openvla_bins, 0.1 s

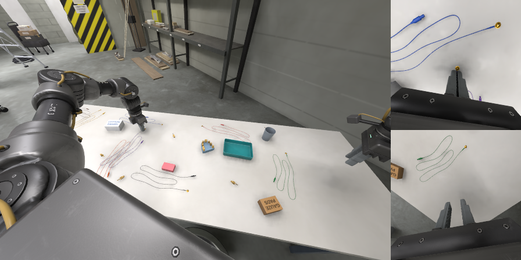R 560 104 467, 0 70 72, 64 -55 53, 22. L -335 -7 826, 0 69 72, 75 47 -46, 1. Base. Head 26 46. Camera 601, 0 -70 -72

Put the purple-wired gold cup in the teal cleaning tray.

128 128 128 128 128 128 52 128 128 128 128 128 128 0 128 128 128 128 128
